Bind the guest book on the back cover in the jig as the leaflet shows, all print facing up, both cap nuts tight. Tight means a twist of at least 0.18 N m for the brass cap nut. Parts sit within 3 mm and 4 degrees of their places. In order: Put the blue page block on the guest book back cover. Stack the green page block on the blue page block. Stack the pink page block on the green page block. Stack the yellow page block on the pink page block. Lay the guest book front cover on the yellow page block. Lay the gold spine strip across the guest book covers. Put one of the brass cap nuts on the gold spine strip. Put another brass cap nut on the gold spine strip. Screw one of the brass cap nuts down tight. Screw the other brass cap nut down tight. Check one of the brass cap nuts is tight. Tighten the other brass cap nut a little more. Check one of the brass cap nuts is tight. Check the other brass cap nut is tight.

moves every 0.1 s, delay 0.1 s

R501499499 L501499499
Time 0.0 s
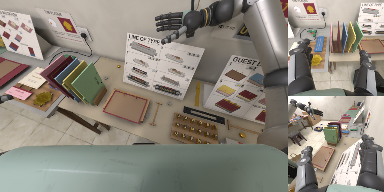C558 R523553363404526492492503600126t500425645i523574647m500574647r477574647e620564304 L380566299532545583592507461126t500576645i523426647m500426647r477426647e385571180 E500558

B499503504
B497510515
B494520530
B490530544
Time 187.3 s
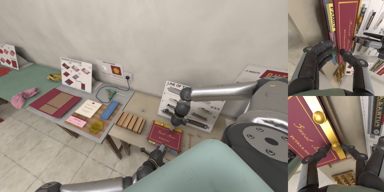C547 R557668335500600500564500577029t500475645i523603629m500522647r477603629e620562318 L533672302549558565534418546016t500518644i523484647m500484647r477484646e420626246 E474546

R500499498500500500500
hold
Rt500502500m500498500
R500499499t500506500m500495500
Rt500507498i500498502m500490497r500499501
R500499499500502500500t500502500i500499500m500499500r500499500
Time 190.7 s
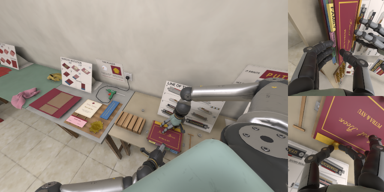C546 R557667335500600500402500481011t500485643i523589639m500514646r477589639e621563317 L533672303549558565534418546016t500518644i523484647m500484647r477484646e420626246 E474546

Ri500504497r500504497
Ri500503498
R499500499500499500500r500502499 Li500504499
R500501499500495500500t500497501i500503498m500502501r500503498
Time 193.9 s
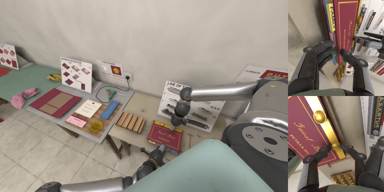C547 R557668335500600500567500574022t500480645i523603629m500519647r477602629e620563318 L533672302549558565534418546016t500518644i523484647m500484647r477484646e420626246 E474546

R500500499500532500500t500514494i500494505m500476489r500494505
R500499498500547500500t500510496i500494505m500483493r500494505
R500500497500552500500t500505499i500494505m500491498r500494505
R498501497500553501500i500494505m500492497r500494505
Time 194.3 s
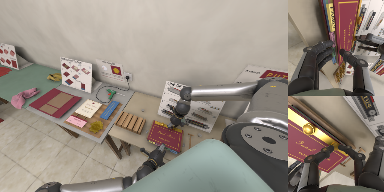C547 R557668336500600501596499527009t500486642i523598633m500513644r477597634e620563318 L533672302549558565534418547016t500518644i523484647m500484647r477484646e419626246 E474546

R498501497500554501500t500502500i500494505m500490497r500493505
R498501497500554501500t500503499m500488496r500494504e499499501
R498501498500554500500t500502500m500490497
R498501498500553500500t500500501i500498501m500493498r500495503
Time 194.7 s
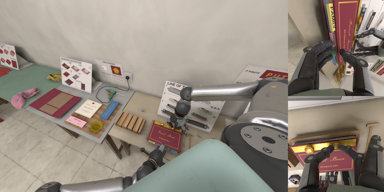C546 R557668336500600500586500449009t500487642i523591638m500513645r477590639e620563318 L533672303549558566534418546016t500518644i523484647m500484647r477484646e419626246 E474546

R498502499500553501500t500498501m500496499r500494503
R498502499501554501500t500497501i500501499m500498500r500496502 Li500505498
R498502499501553500500t500496501i500505497m500499500r500499500
R498502500500553500500t500496501i500508494m500501500r500504498
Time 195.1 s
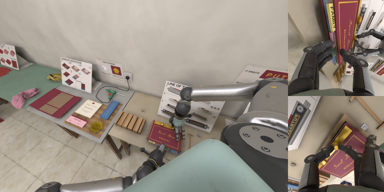C546 R557668335500600501522500402010t500486643i523587642m500513645r477584642e621563318 L533672303549558566534418546016t500518644i523484647m500484647r477484646e419626246 E474546

R498502500500553501500t500495502i500509494m500502501r500507496
R499502500501554501500i500508494r500508495e499498501
R500502500501554500500t500499501m500497500r500505497
R500501500500555500500t500503499i500503497m500495499r500500499
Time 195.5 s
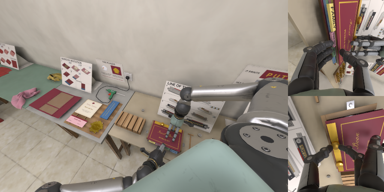C546 R557667335500600500445500417014t500482644i523593637m500514645r477591638e621563318 L533672303549558565534418546016t500518644i523485646m500484647r477484646e420626246 E474546

R500502500500555500500i500501499m500493499r500496502
R500502500501550500500t500505498i500499501m500492498r500495503 Li500504499
R500501500501531500500i500499501r500494503
R501502500500512500500t500502499i500499501m500494498r500494503
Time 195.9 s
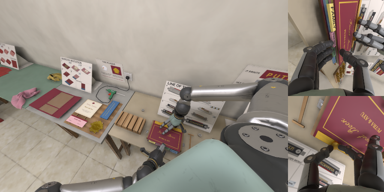C546 R557667335500600501403500476010t500485643i523591638m500513645r477588640e621564318 L533672303549558565534418546016t500518644i523485646m500484647r477484646e420626246 E474546

Rt500500501m500497499r500494503
Rt500499501i500501499m500499500r500498501
R500499499500500500500t500498501i500503498r500503499
Ri500504497m500499500r500505498
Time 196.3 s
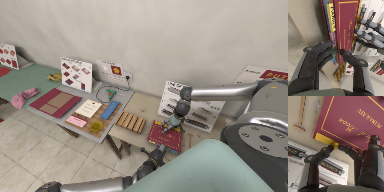C546 R557667335500600500402500481010t500485643i523591639m500513645r477583642e621564318 L533672303549558565534418546016t500518644i523484647m500484647r477484646e420626246 E474546

Rt500499501i500502498m500498500r500506497
Ri500502498
R500499499
Rr500502499
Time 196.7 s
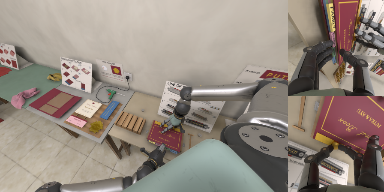C546 R557667335500600500402500482011t500485644i523591639m500513645r477589639e621564317 L533672303549558565534418546016t500518644i523484647m500484647r477484646e420626246 E474546

Rt500501500m500497499
hold
Ri500504497
R500500499500498500500t500499500m500498499r500501499
R500502499500493500500t500496501i500510492m500503501r500506495
R501503499501479499500t500492501i500508494m500508501r500511492 Li500504498
R501502499501460499500t500492501i500507494m500509501r500510492
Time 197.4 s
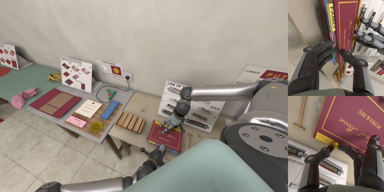C546 R557667335500600500403500477011t500485644i523592638m500513645r477592638e621564317 L533672303549558565534418546016t500518644i523484647m500484647r477484646e420626246 E474546

R500502499500448500500t500492501m500510502r500507494
R499500500500445500500t500496500i500504497m500508501 Li500504499
R499499499500444499500t500498500i500503497m500503500r500502498
R499499498500445499500m500499500r500502498
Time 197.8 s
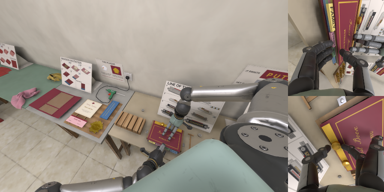C547 R557668335500600501441500420029t500476645i523596635m500523647r477599633e621564317 L533672302549558565534418546016t500518644i523484646m500484647r477484646e420626246 E474546

R500499498500446500500i500504497m500498500
R500499499500445500500i500503497e500496501
R500499499500445500500i500504497r500505496
R499499499500445500500i500504497
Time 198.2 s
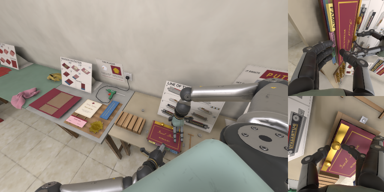C547 R557668335500600500520500402029t500476645i523597634m500522647r477597634e620564317 L533672303549558565534418546016t500518644i523484647m500484647r477484646e420626246 E474546

R500499498500446499500 Li500505499
R500499499500445499500i500504496
R499499499500445500500i500503497r500502498
R499499499500445500500
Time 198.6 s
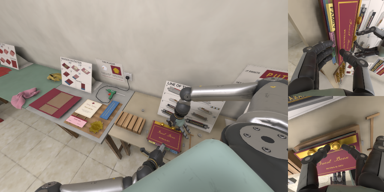C547 R557668335500600500586500449029t500476645i523600631m500522647r477601630e620563318 L533672303549558565534418546016t500518644i523484647m500484647r477484646e420626246 E474546

R500499499500446500500
R500499499500446500500r500502498
R499499499500445500500e498498502
R499499499500445500500r500503497
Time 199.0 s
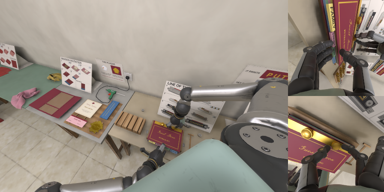C547 R557668335500600500596500529029t500476645i523602629m500522647r477601631e620564317 L533672302549558565534418546016t500518644i523484647m500484647r477484646e420626246 E474546

R500499499500460500500
R501500498500481500500
Li500505498
hold
